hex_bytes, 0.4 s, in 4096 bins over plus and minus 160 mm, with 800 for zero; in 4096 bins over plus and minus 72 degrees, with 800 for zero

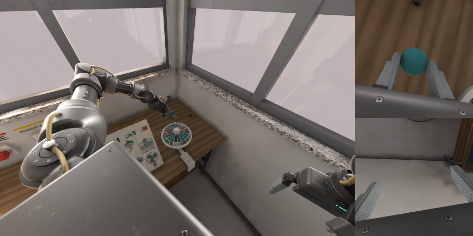R 313 373 56, 0 100 0, -77 0 64, 110. L -31 582 611, 45 83 34, 61 0 -79, 40. Base. Head 40 45. Camera 708, 0 70 71, 100 0 0

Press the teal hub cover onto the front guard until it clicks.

80080080080080080000085792468F88C80172FB89800800800800800
